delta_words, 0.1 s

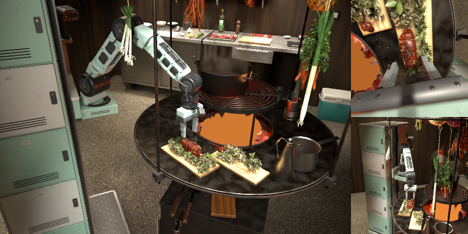R 63 662 1087, 0 100 0, -74 0 -68, 58. Camera 776, 0 48 88, 100 -1 0

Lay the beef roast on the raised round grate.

R right 2 down 12 tipaway 0
